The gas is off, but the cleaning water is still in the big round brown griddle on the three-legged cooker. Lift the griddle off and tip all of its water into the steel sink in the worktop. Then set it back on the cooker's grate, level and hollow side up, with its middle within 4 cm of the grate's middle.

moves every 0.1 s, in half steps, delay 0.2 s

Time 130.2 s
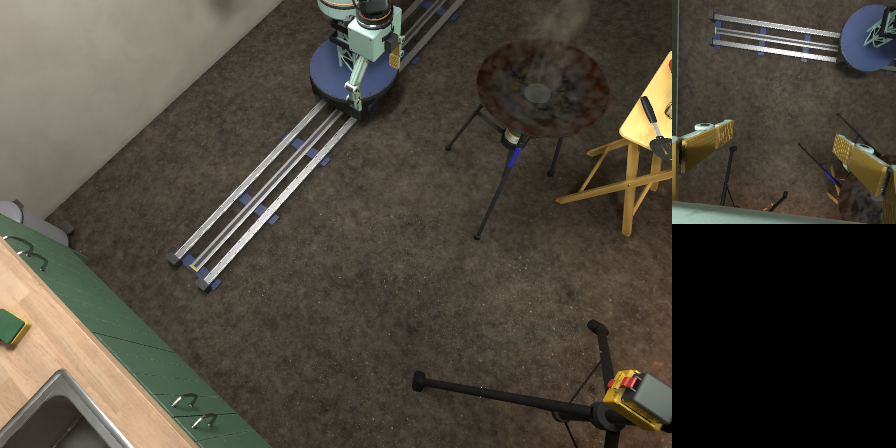C566 R506738465500600500562500578176e498587562

hold
B500499501
B500496504
B500492508
B500488512
B500483516
B499479520
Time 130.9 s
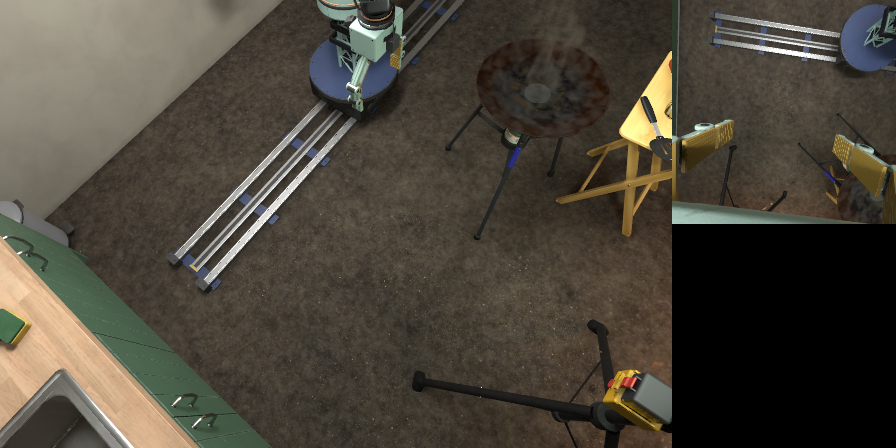C566 R508738464500600500561500579176e498587560

B499474524
B499470528
B498466532
B496462535
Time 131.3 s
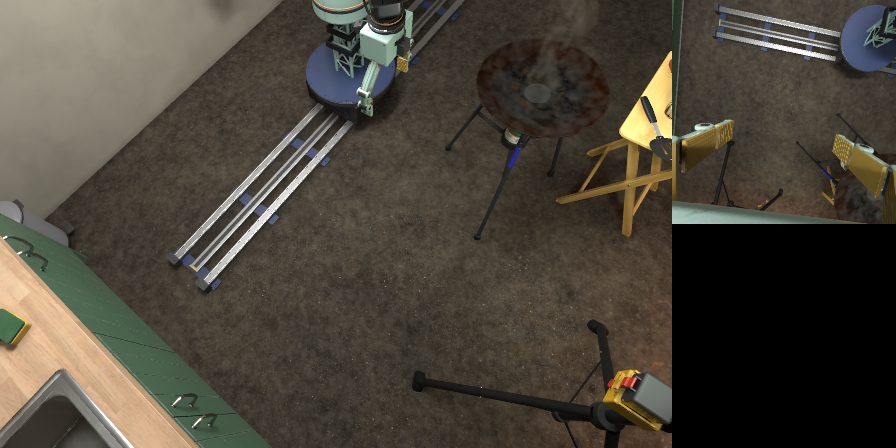C566 R515738459500600500556500583176e500587554

B495458538
B494454541
B492450544
B489446547
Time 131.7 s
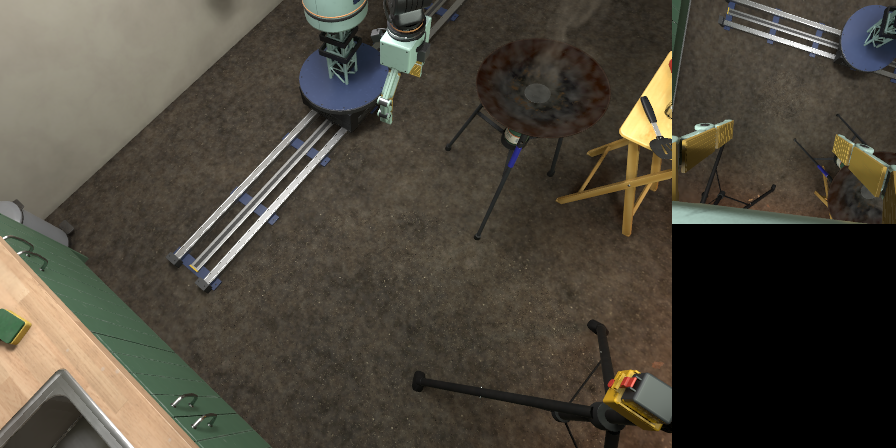C566 R527738451500600500547500588176e502587544

B487442550
B484439553
B480437554
B477435556
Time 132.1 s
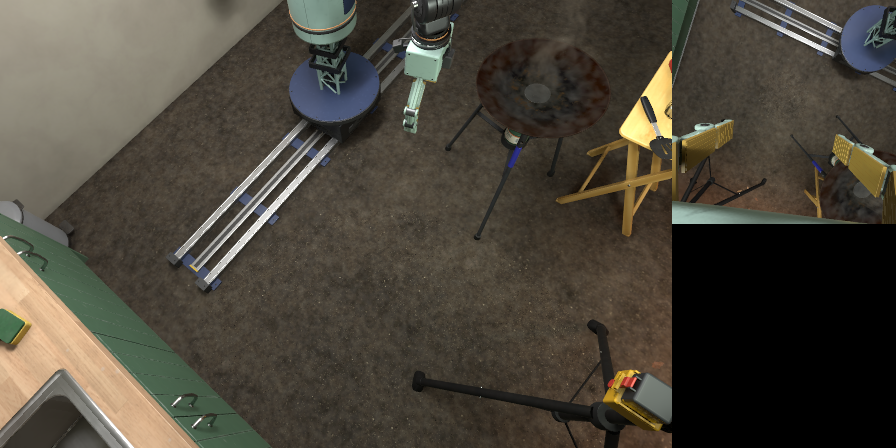C566 R541738443500600500535500594176e503587532

B474433558
B470432559
B466432560
B463432561
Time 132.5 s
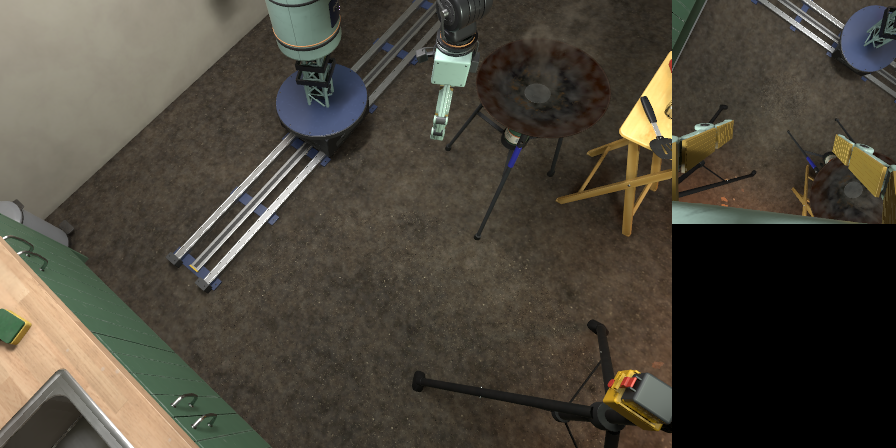C566 R554738438499600500519500598176e502587519

B460432562
B456434562
B452436562
B451439561
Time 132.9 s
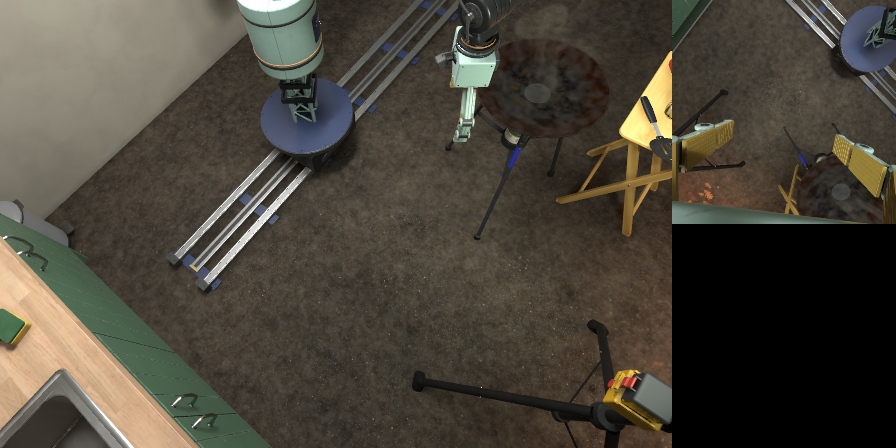C566 R564738437499600500502500600176e498587508

B449441561
B447445561
B446449560
B446453558
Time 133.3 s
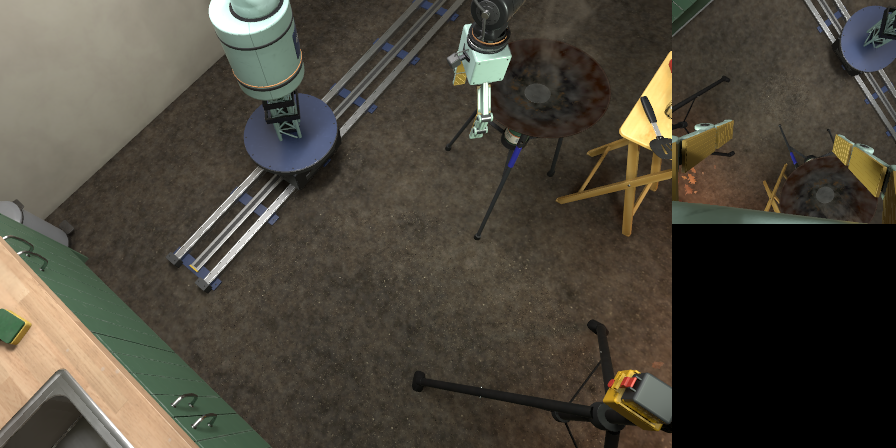C566 R569738442499600500482500598176e491587499

B446457556
B447461554
B449465552
B450469550
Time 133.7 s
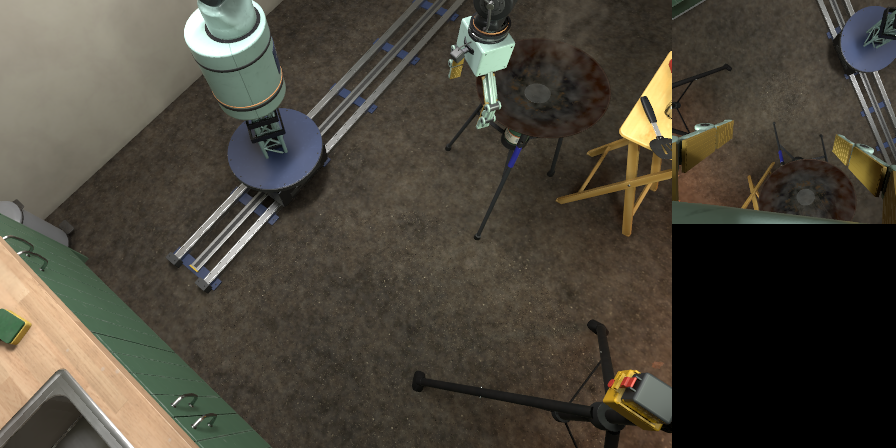C566 R569738449500600500468500595176e483587494

B452473548
B454476545
B458480542
B461483538
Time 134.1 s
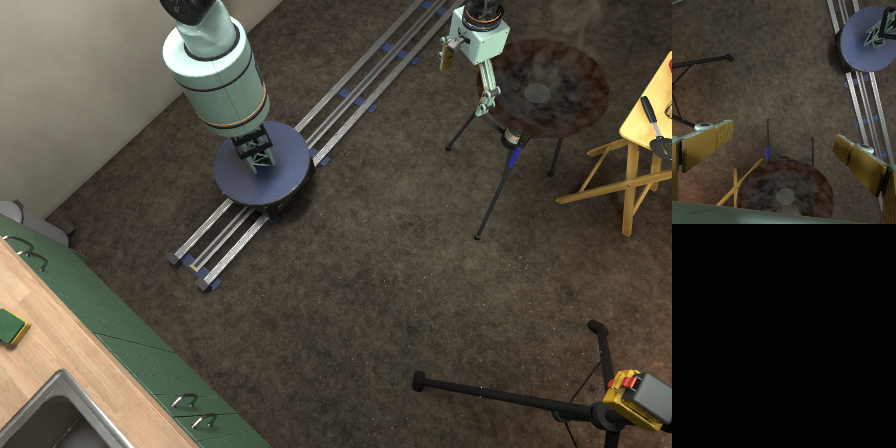C566 R566738459500600500455500589176e474587492

B464485535
B468488532
B472491529
B476492525
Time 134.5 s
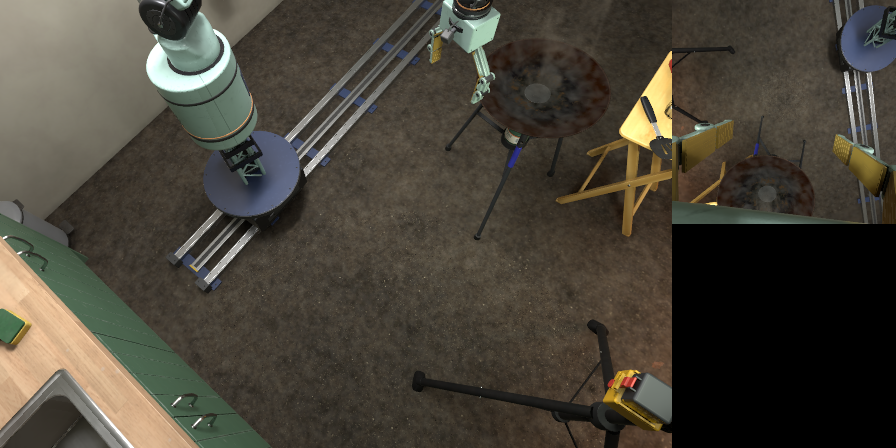C566 R562738468500600500446500584176e467587491

B480493520
B483496516
B487497513
B492497509
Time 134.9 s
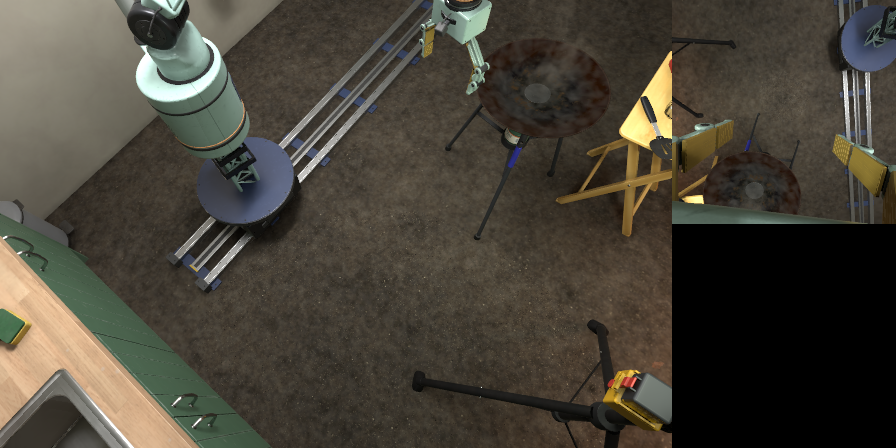C566 R558738474500600500440500580176e462587491

B496499505
hold
hold
hold
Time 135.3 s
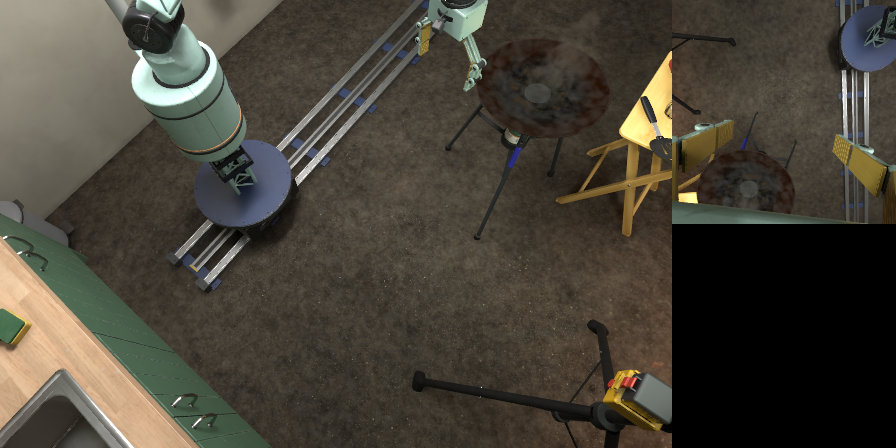C566 R557738477500600500438500579176e461587492

hold
hold
hold
hold
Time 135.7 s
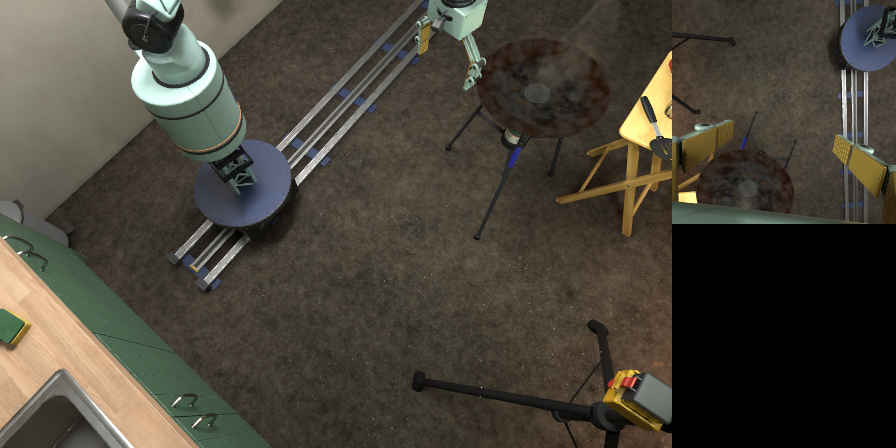C566 R557738477500600500438500579176e461587492

R505506499499498497500
R511512497499498495496
R520524493499496490500
R529534489497492485481
R543548486497488477500
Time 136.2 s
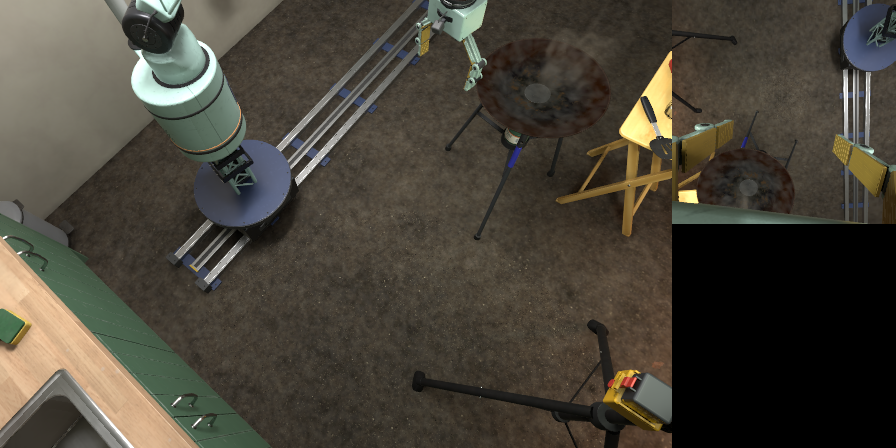C566 R558740477502600499437502578176e461587491

R550558485494486471463
R558568483491486467500
R560572484491484464460
R562574485489482463460
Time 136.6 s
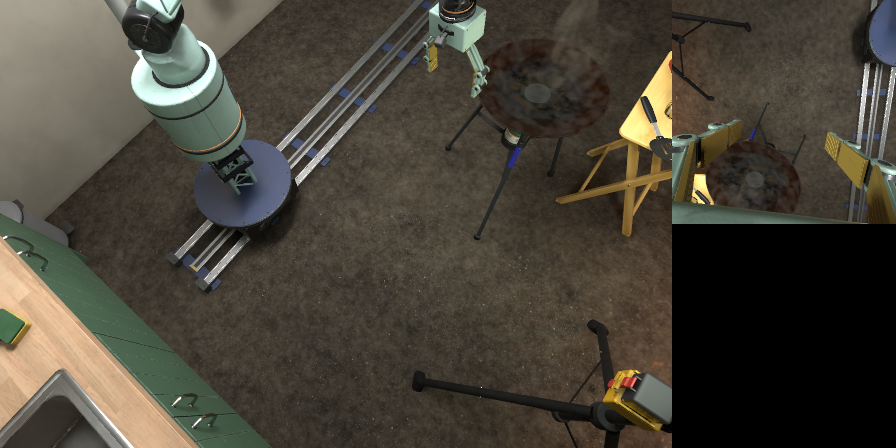C566 R567750474517599497432514572141e465591490

R559574486487482462460
R555570488485480461462
R550566490484480463463
R542556492482476467500
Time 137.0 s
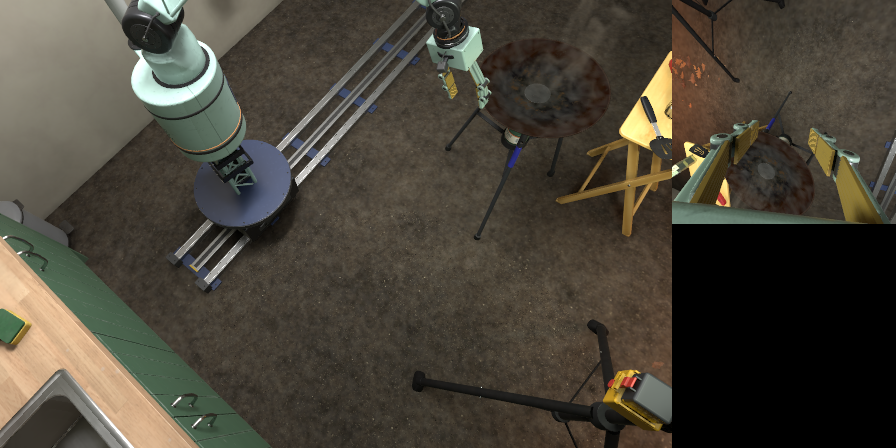C566 R580766471539592493429535561084e472600488

R535550495482472471488
R530546496482470476500
R529542498484470477500
R526542499484470477500
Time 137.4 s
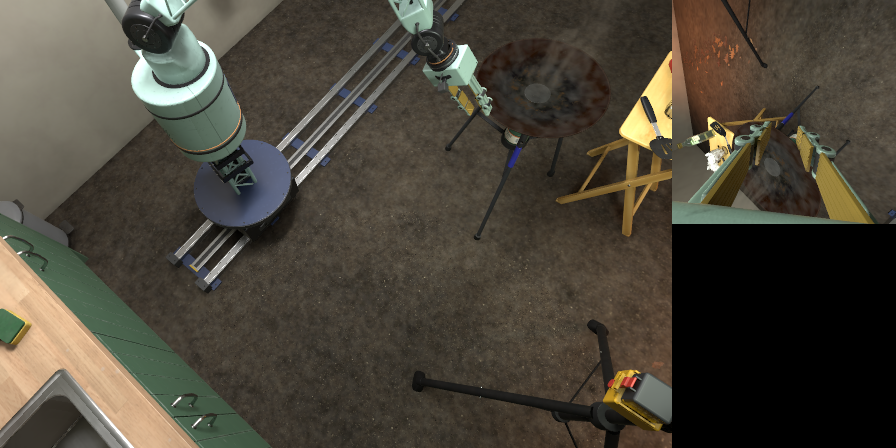C566 R588777469558581492429555543050e479609486

R523540500486470476500
R524540502486468476500
R523538504489468475500
R521536503490468473500
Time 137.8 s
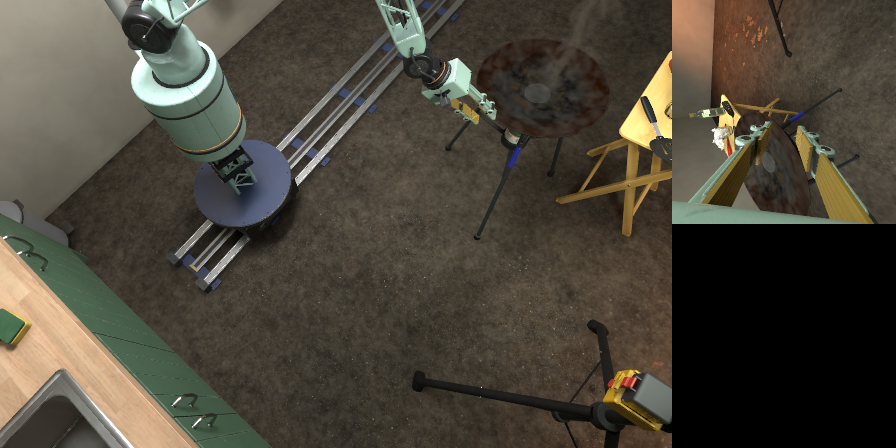C566 R594785469570571497431569521050e485620481

R520536502492466474500
R518536506494466474500
R516534505495468472500
R513532505496468470500
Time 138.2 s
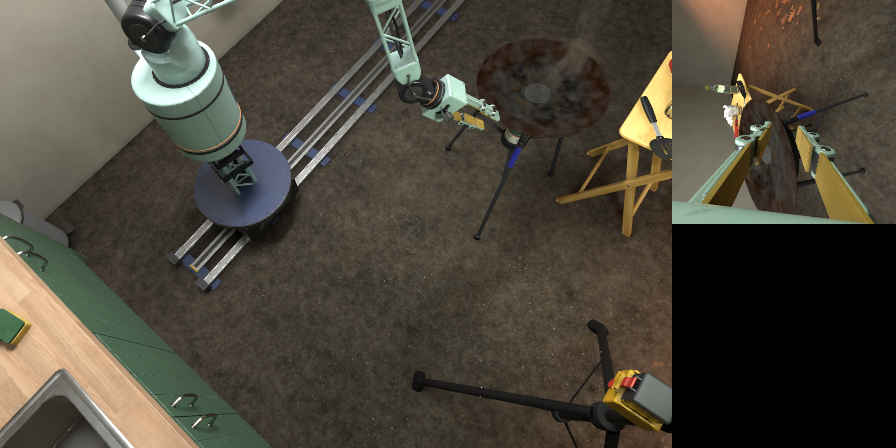C566 R598793470580559508440580500050e490634472

R513530505498468471500
R510528506500470472500
R508526507500472472500
R506520506501478475500
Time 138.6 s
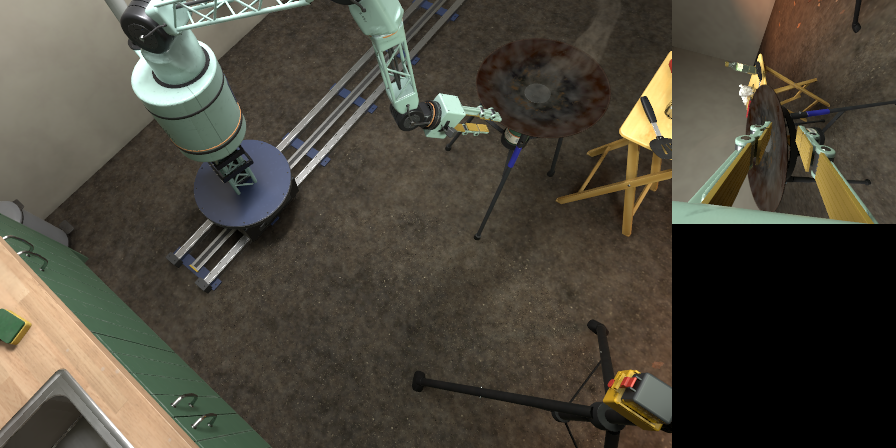C566 R601799471586545524457589486050e493651461

R505514503502482480500
R502508501501488487500
R500506500501492491500
hold
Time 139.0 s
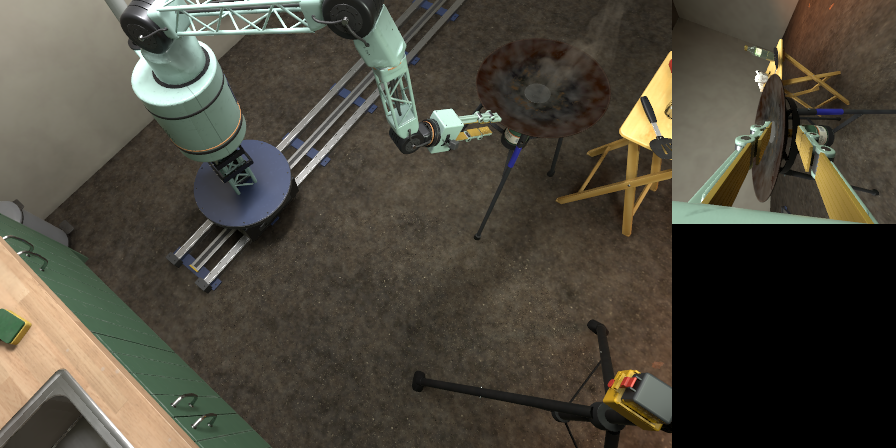C566 R603802472587533535472594480050e495663454

hold
hold
R506504506502498501497
R514508512502494501492
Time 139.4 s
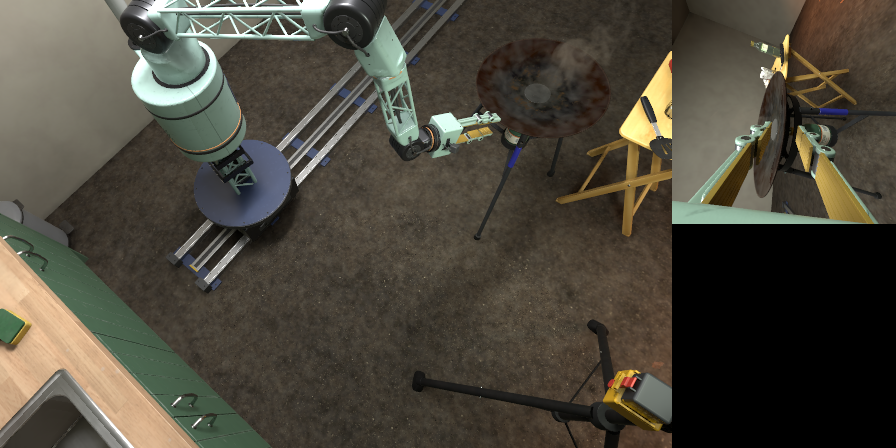C566 R602803472587531538475595480050e495665453

R526512522503488502500
R534516529503484502487
R540518535505482503500
R541522537504480505494
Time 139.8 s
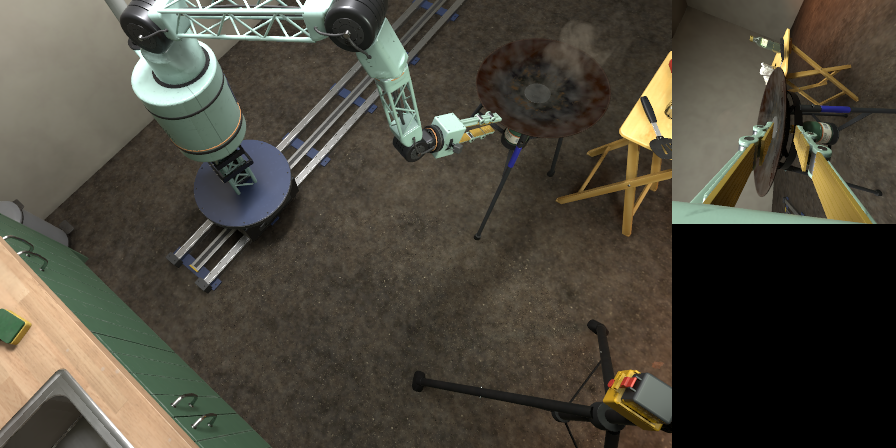C566 R606805475585531543475595480039e496669454

R542520536504482505500
R537518533504484505500
R526514527503488502500
R518508517502492501500
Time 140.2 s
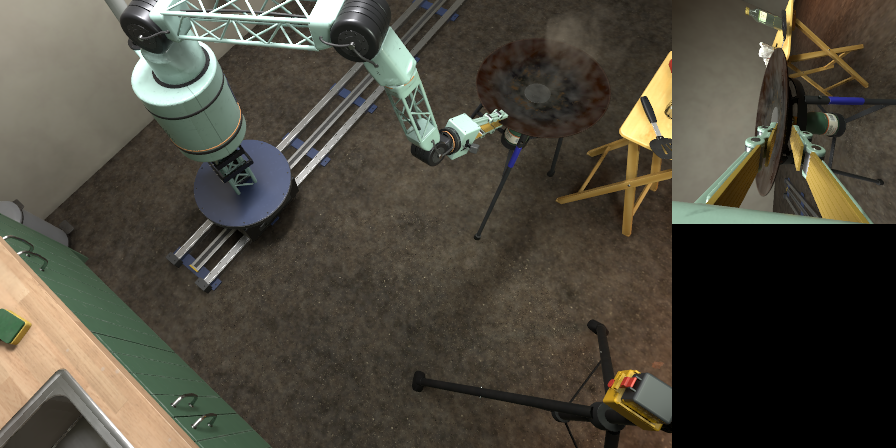C566 R615809483577532555475595480028e498679455

R508504509
R505500503500500500497
hold
R500500500500500500472
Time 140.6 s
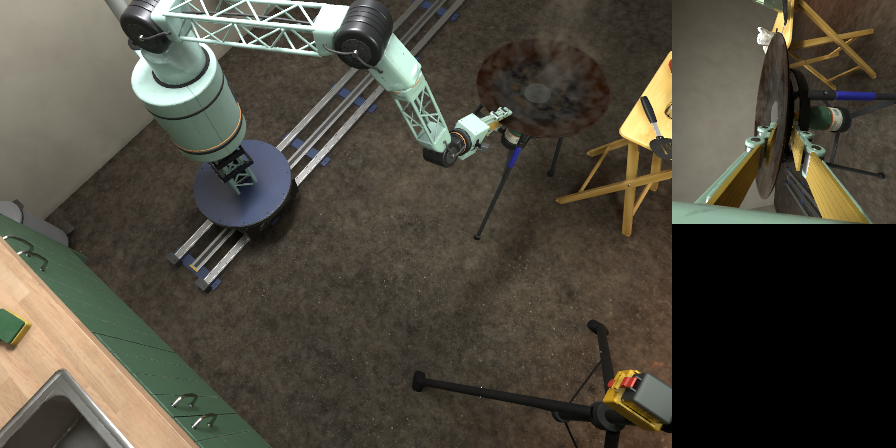C566 R618811486574532560475595480028e499682455

hold
hold
hold
hold
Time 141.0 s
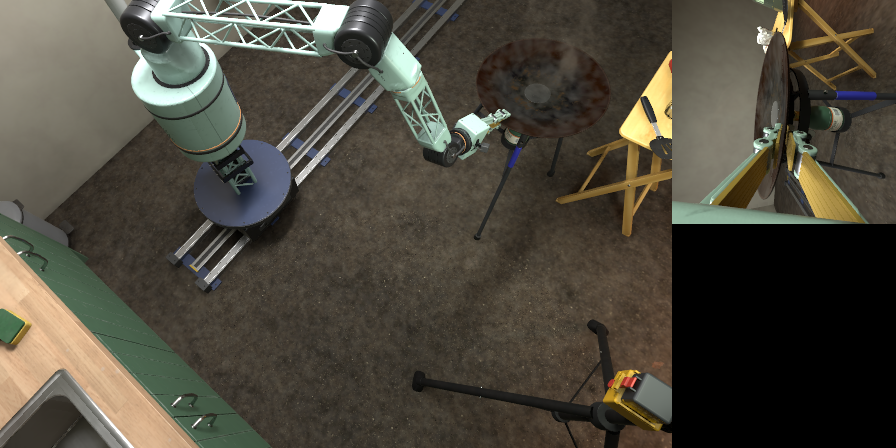C566 R618811486574532560475595480004e499683455

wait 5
R503496499
hold
hold
R503490499
R503484499
R503476499498500503500
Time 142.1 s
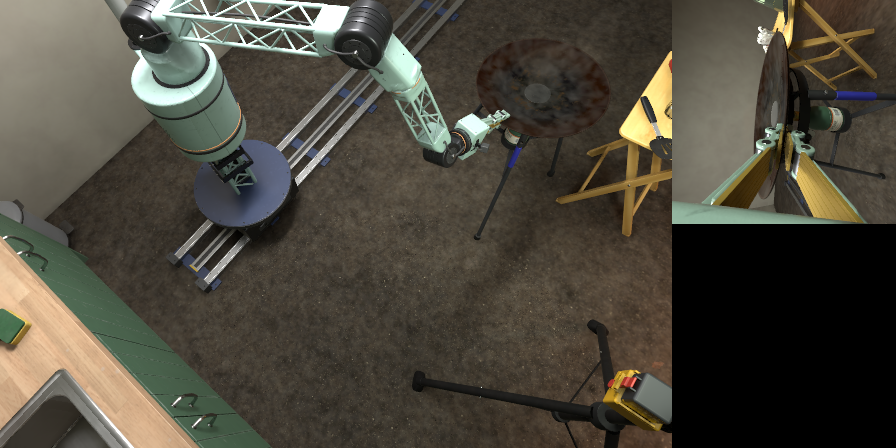C566 R618811486574532560476595480004e499683455

R503466499
R503464499
R501470498500500500500
R494472494
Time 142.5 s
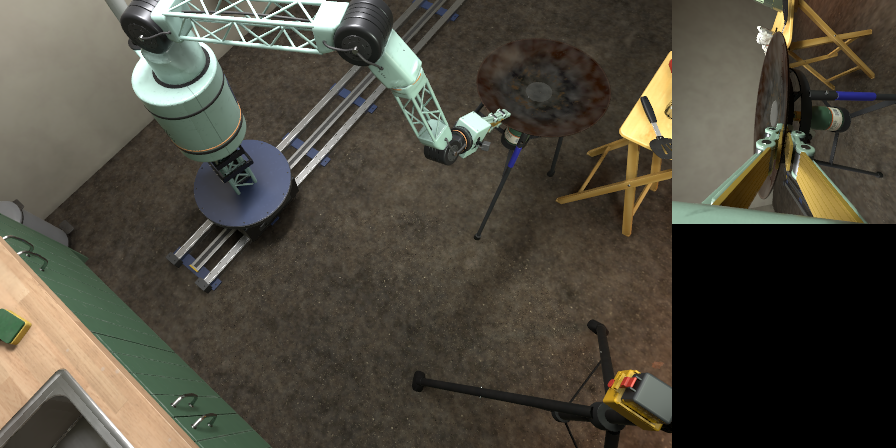C566 R618808486573535559473594478004e499677456

R486478488
R477482480
R473484475
R466498471507500495500
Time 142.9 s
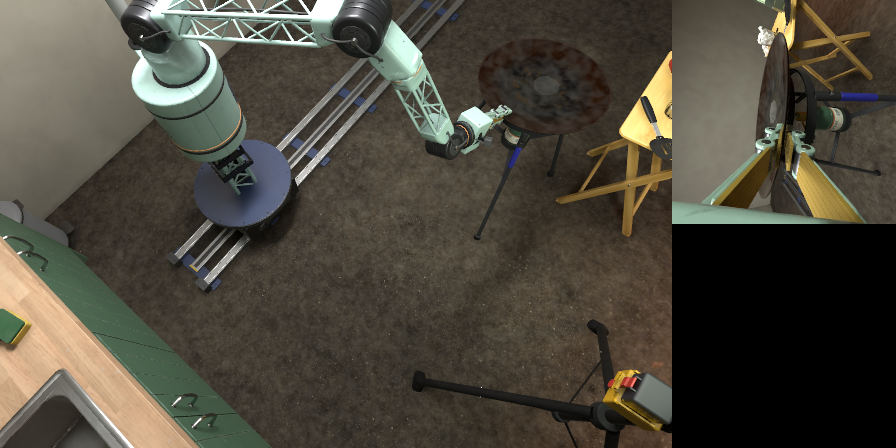C566 R618805486573536558473593476004e498673456

R466506471509500492500
R464508470511500493500
R463506467511500493500
R462498466
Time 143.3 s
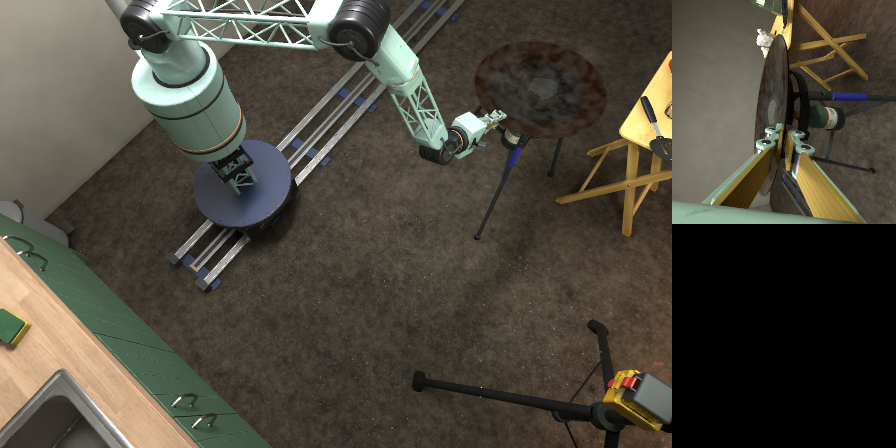C566 R612807481573534559475594478004e496676451

R462492469
R461494468
R459494467
R463494467507500495500
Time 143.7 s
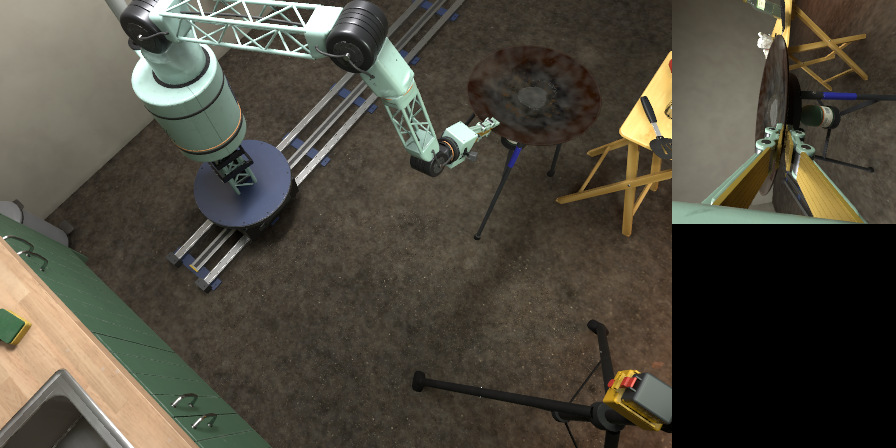C566 R605809475574533559475595479004e494675445

R466492471
R468492475
R472490477
R480490484505502499500
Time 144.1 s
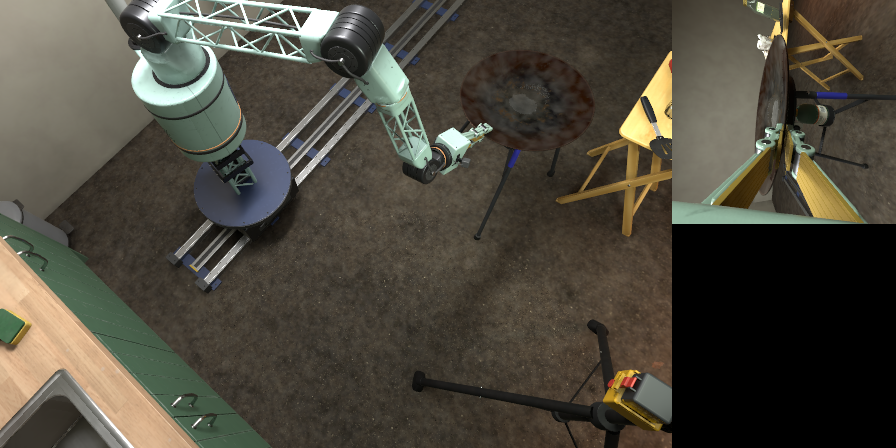C566 R598809469573532560476595479004e491674440

R483496486
R484498488503502499500
R487496490503502499500
R492490491503502502500
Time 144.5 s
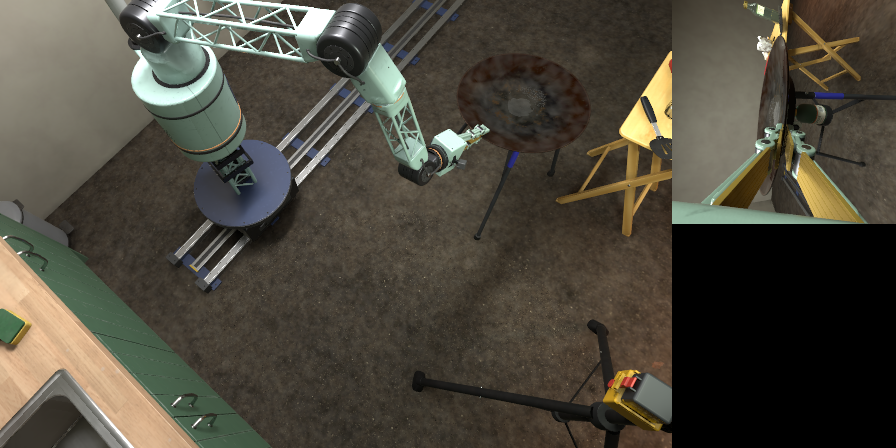C566 R596807468573533559475594478005e490671439

R493490492502502504500
R494490494501502503500
R494490494500502504500
R496488495500502504500
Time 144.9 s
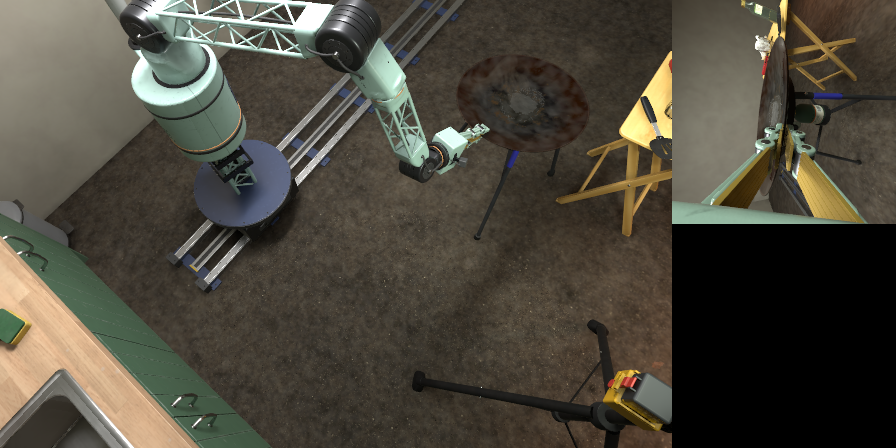C566 R597805468572537559472593475005e490666441

R497488498499502506500
R495490497499502506500
R495490497499502506500
R495492497501502503500
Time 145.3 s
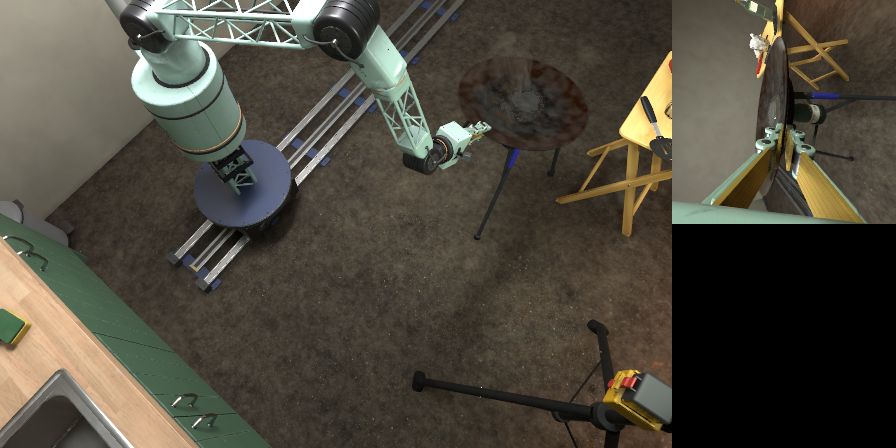C566 R598803469570544557467590471004e490660444

R492492498502502501500
R492496498
hold
hold
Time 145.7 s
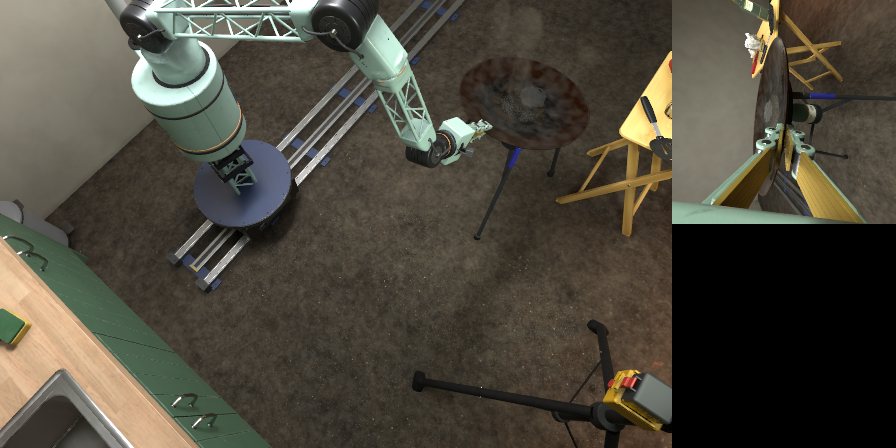C566 R598802469569547555464588469004e490657445

hold
hold
hold
hold
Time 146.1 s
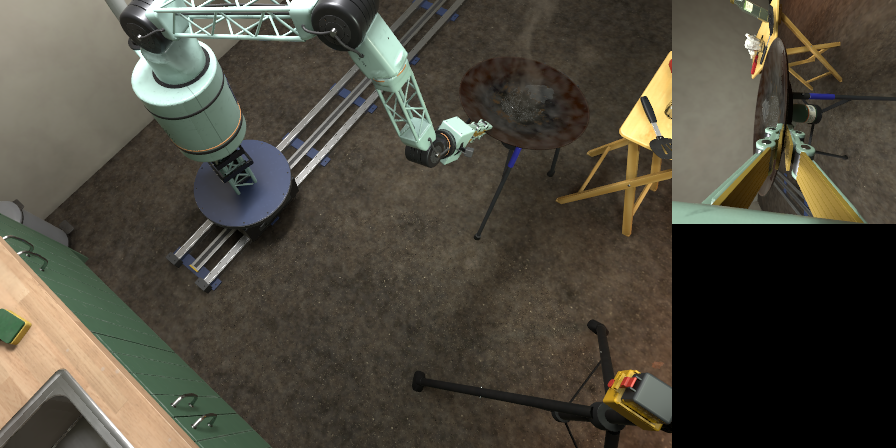C566 R598802469569547555464588469004e489657445

hold
hold
hold
hold
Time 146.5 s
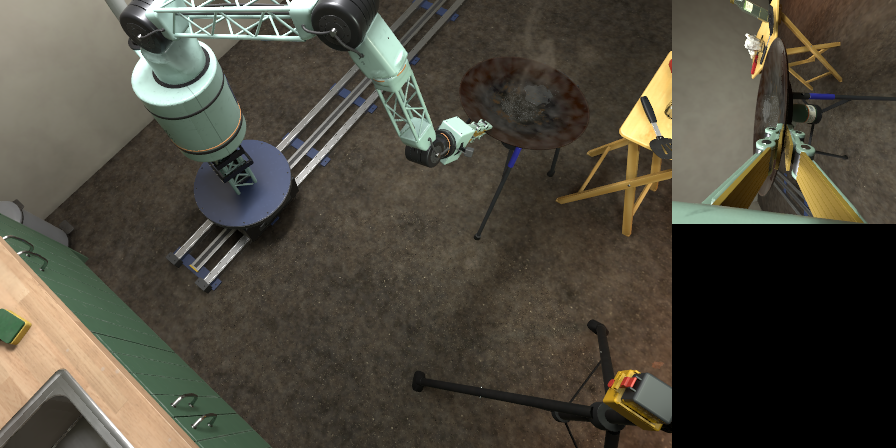C566 R598802469569547555464588469004e490657445

hold
hold
hold
hold
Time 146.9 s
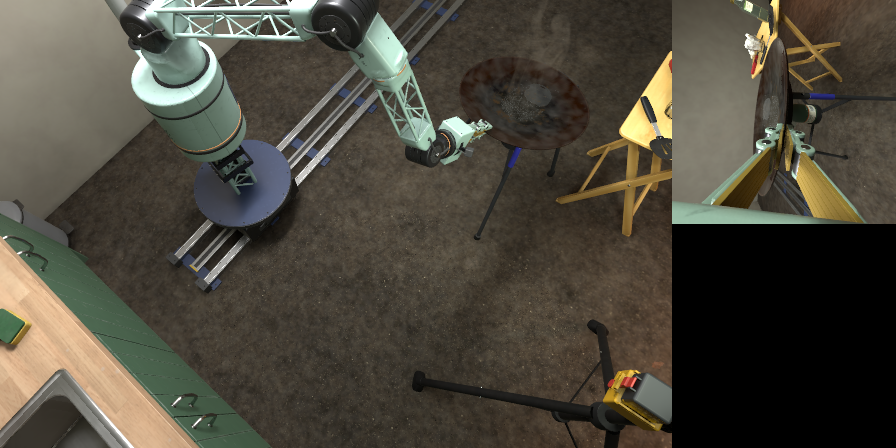C566 R598802469569547555464588469004e490657445

hold
hold
hold
hold
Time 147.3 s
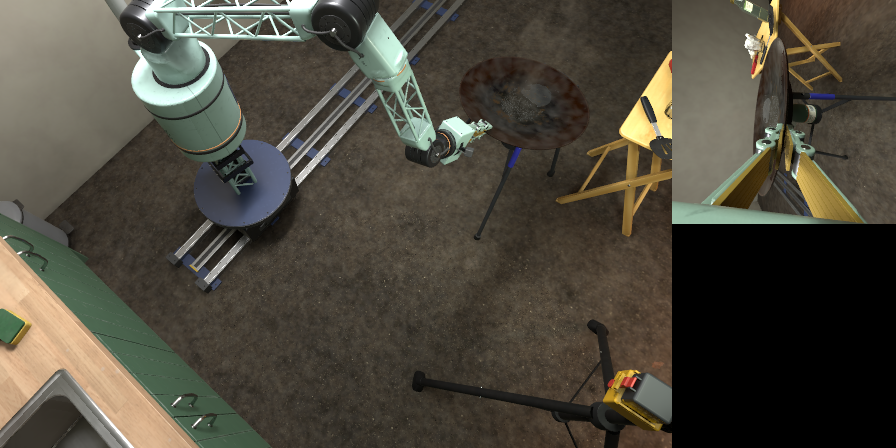C566 R598802469569547555464588469004e490657445

hold
hold
hold
hold
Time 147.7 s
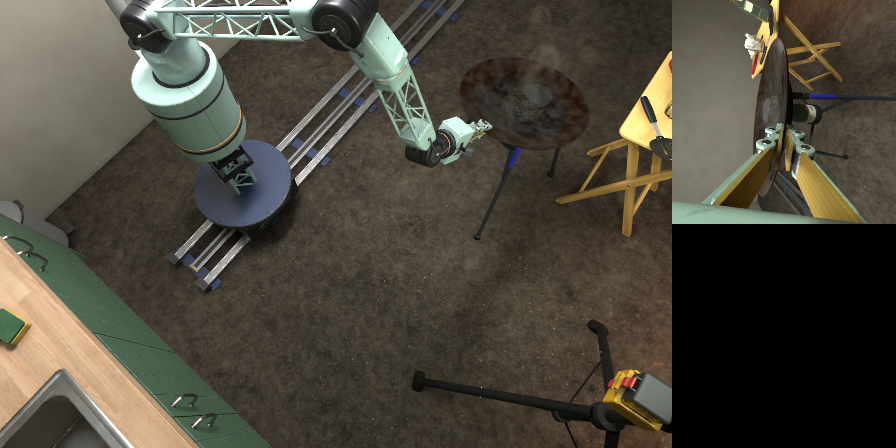C566 R598802469569547555464588469004e490657445

hold
R490496497
R489496496
R486494492
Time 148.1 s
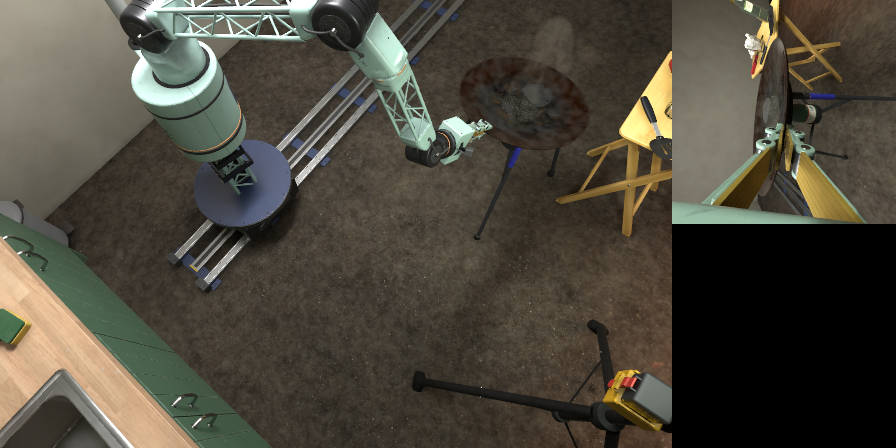C566 R598802469569547555464588469004e489657445

R484494488
R484492488
R484494488
R487494490
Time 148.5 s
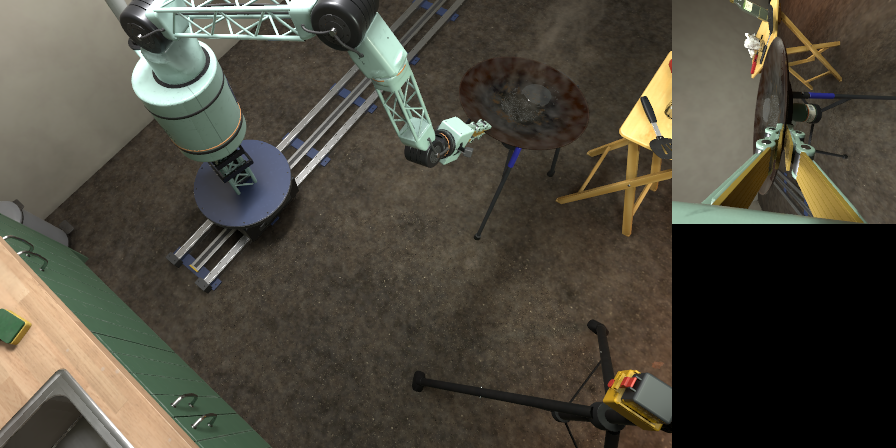C566 R597802469569547555464588470004e489657444

hold
hold
R492498493502500501500
hold
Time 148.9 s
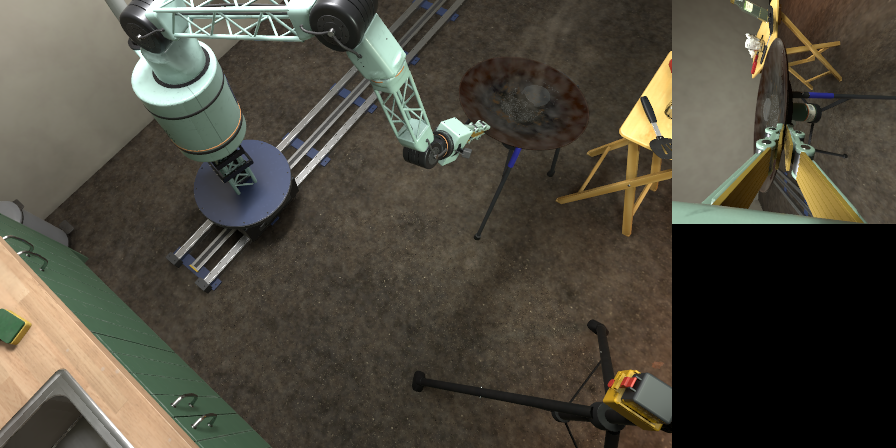C566 R596801468569547555464588470004e489657444

hold
hold
hold
hold
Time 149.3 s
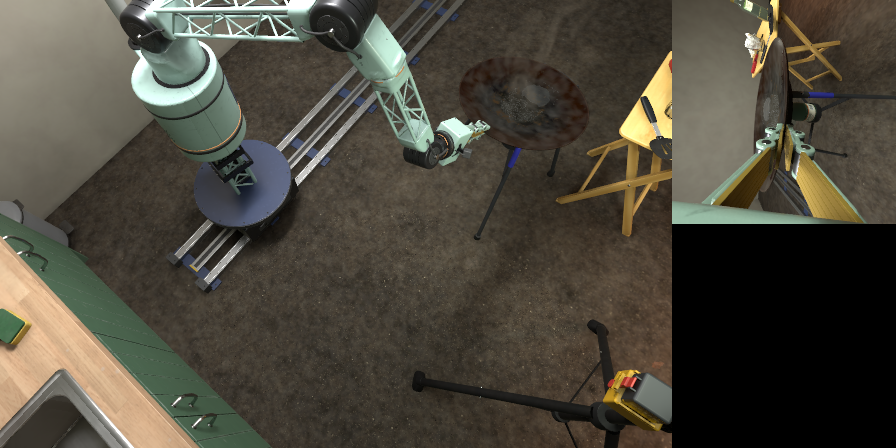C566 R596801468569547555464588470004e489657444

hold
hold
hold
hold
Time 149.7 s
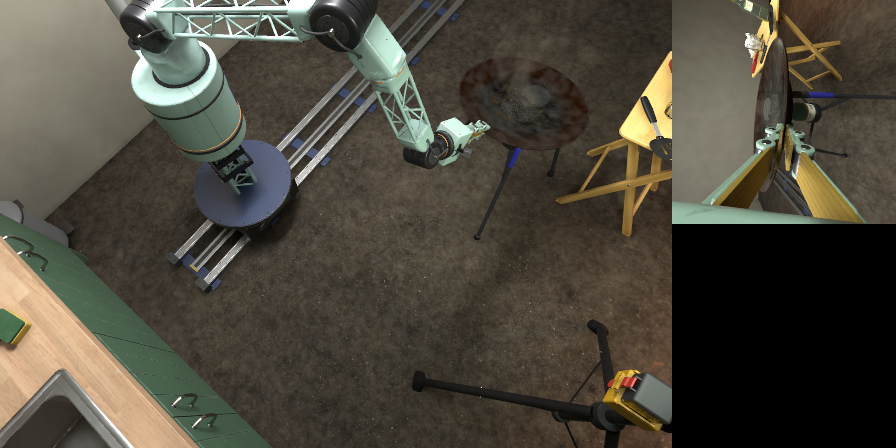C566 R596801468569547555464588470004e489657444

R498492499500500500500
hold
hold
R496498495
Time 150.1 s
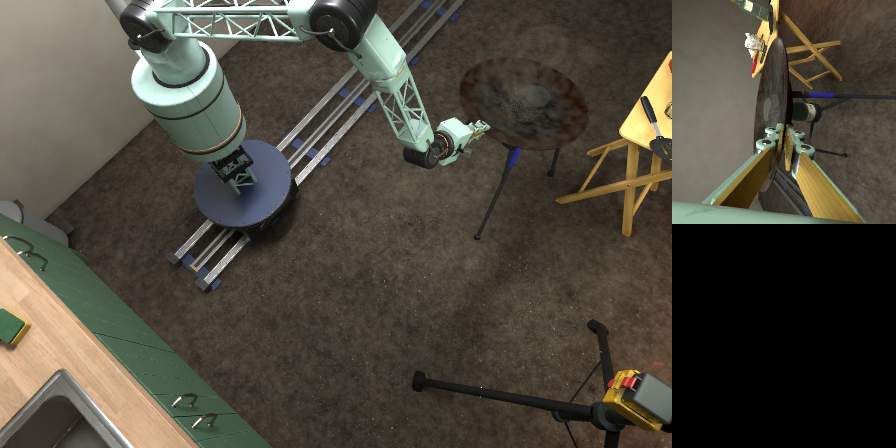C566 R596801468568548555464588469004e489656444

hold
hold
hold
R498492499500500500500
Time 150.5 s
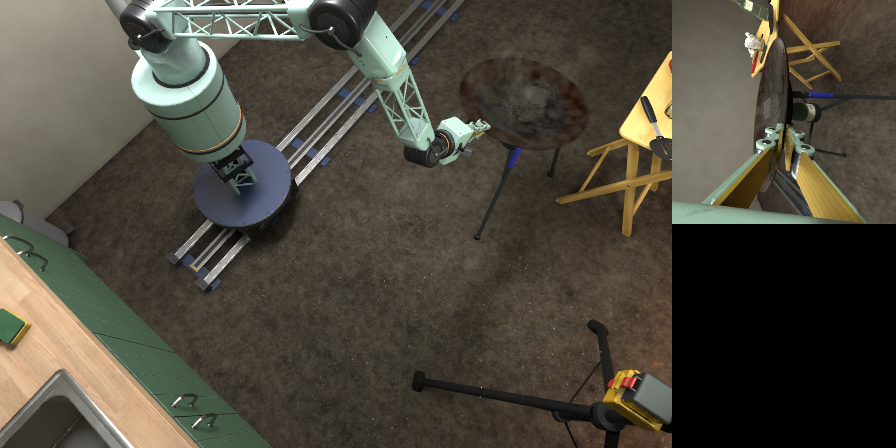C566 R596801468568548555464588469004e489656444

hold
hold
hold
hold
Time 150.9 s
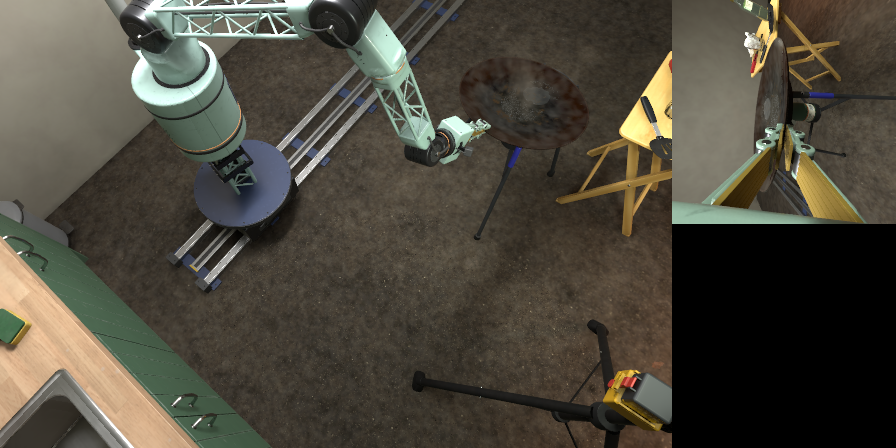C566 R597800468568549555463587468004e488654445

hold
hold
R498506499501500498540
R498506499501500498540
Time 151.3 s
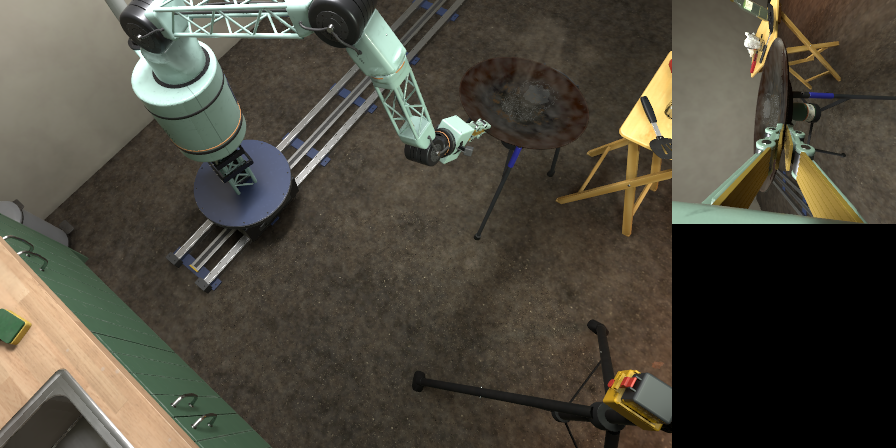C566 R596800468568549555463587468004e488655445

R498504499501500498540
R500498500501500498540
R497502501500500500540
R499504502502500501540
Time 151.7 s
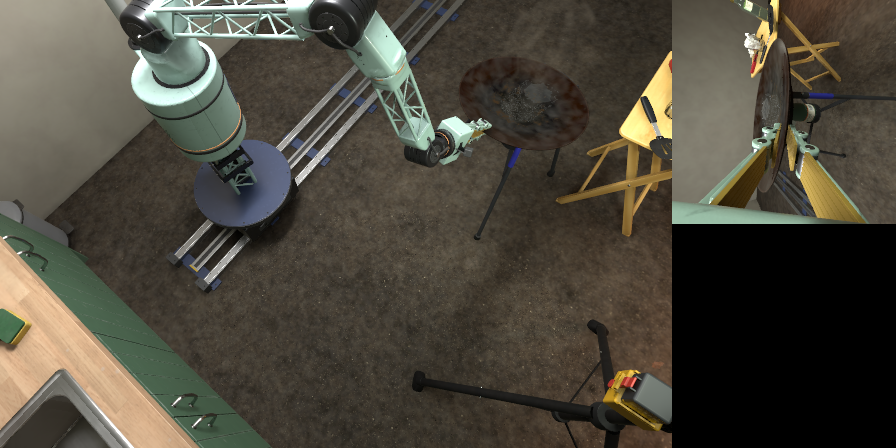C566 R596800468568548555464588469035e489655444

R499500502500500500527
R500502500500500500500
hold
hold
